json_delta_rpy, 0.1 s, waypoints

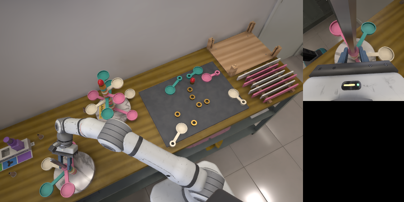R 438 541 141, -57 42 -71, 59 81 1, 33. Base. Camera 33 199 1193, 46 -17 -87, -42 -91 -5

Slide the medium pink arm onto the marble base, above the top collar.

{"arm": {"position": {"x": 0.2, "y": 0.1, "z": -6.5}, "rotation": {"roll": -0.2, "pitch": -0.1, "yaw": -0.2}, "grip": 0.26}, "base": {"forward": 0.3, "left": 0.0, "turn_left": 0.0}}
